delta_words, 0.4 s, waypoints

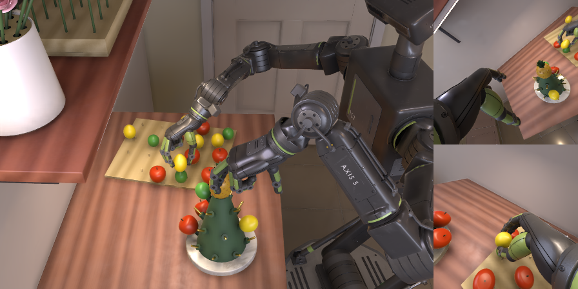R -122 916 965, -2 92 -40, -98 -10 -18, 31, tips 16 22 124, 24 69 125, 6 69 125, -10 42 57, -22 41 52. L 50 653 615, 0 100 0, 100 0 -10, 96, tips 15 11 123, 24 -105 124, 6 -105 125, -10 -40 66, -21 -39 60. Base. Camera 1015, -1 66 75, 100 2 0

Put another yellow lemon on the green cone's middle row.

R right 61 up 30 near 63 tipnear 12 ccw 6 close 15t500519495i499491498m500490497r500501499l500500499 L right 0 tipaway 0t500501500i500500500m500500500r500500500l500500500 B500500500
